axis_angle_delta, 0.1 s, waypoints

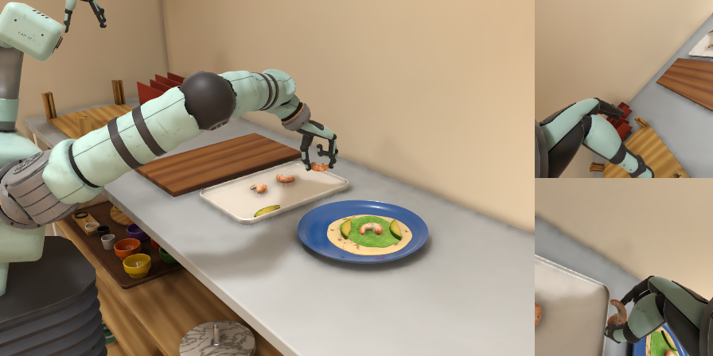R 690 -258 74, 0 1 -100, 89 -46 0, 24, tips 13 14 105, 13 63 105, 6 37 55. L 425 368 346, 0 0 -100, -100 0 0, 81, tips 13 10 103, 18 -89 104, 3 -90 105. Base. Camera -76 -1178 552, 52 76 -39, 82 -58 -5

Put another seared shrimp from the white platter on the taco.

right position: -0.7 -6.3 0.6; rotation: -0.02 0.02 -1.00 12.2; gripper: 0.8; thumb: 0.0 0.7 -0.1; index: 0.1 -0.6 -0.1; middle: 0.0 0.0 0.1
left position: 0.0 -0.1 0.0; rotation: -0.79 0.13 -0.59 0.1
base: 0.0 0.0 0.1
